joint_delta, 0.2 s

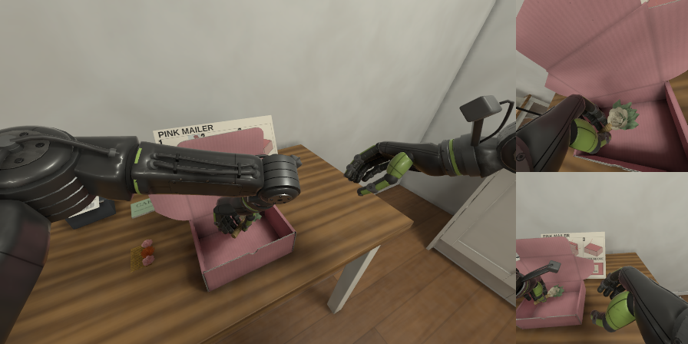R joints 100 103 -72 129 108 -58 50, 361 -304 1085, 14 62 -77, 99 -15 5, 34, tips 15 22 125, 21 71 126, 4 72 125, -12 72 122, -27 74 109. L joints 109 -4 -100 94 83 -104 135, 423 -59 951, 0 0 -100, -76 -65 0, 9, tips 15 -34 125, 21 -59 125, 4 -57 125, -13 -53 122, -28 -55 109. Torso joints 347. Base. Camera 106 -25 1333, 79 -20 -58, -25 -97 0

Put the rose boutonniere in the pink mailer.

R500500500501499501501499t500500500i500500500m500500500r500500500l500500500 L480457512444490486496491t499489497i500506498m500503499r500502499 B500500500
